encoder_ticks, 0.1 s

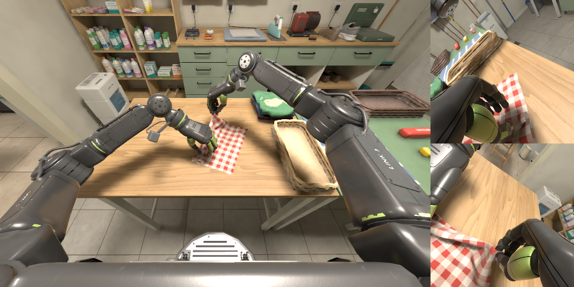R joints 86 15 -76 54 104 -70 -42, 596 -8 94, -3 0 -100, 21 98 0, 0, tips 17 49 120, 22 60 126, 4 53 123, -13 52 122, -27 54 109. L joints 61 35 -58 100 99 -75 -46, 421 43 44, -2 -12 -99, 20 97 -12, 22, tips 15 -30 124, 21 -66 126, 4 -67 125, -13 -65 121, -28 -67 109. Torso joints 314. Base. Head 0 50. Camera 100 1 478, 64 0 -77, 0 -100 0
3024,2214,1182,2666,3231,1249,1575,0,17,49,120,22,60,126,4,53,123,-13,52,122,-27,54,109,2739,2443,1385,3187,3173,1193,1527,22,15,-30,124,21,-66,126,4,-67,125,-13,-65,121,-28,-67,109,314,0,0,2048,2047,2616

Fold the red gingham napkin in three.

3024,2213,1182,2666,3231,1249,1575,0,19,70,108,20,41,117,5,48,120,-13,53,122,-27,54,109,2721,2448,1390,3185,3177,1206,1505,16,15,-33,124,21,-64,125,4,-65,126,-13,-65,121,-28,-67,109,314,0,0,2048,2047,2616
